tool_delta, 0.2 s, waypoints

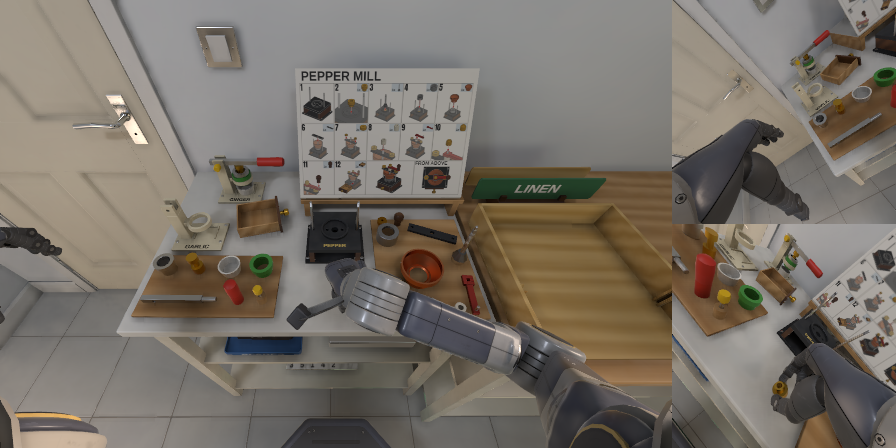R 9 540 267, 3 100 1, -31 0 95, 10, tips 16 29 124, 16 63 126, 6 44 64, -10 42 58, -22 41 52. L -477 382 219, 0 100 0, 0 0 -100, 96, tips 15 12 123, 21 -106 124, 4 -106 125, -13 -107 122, -28 -104 102. Base. Head 0 49. Camera 579, 0 75 66, 100 0 0

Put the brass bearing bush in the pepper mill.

R502506499501482500490t501505499i501494499m500500500r500500500l500500500 L500500500500500500500 B500500500 E501500
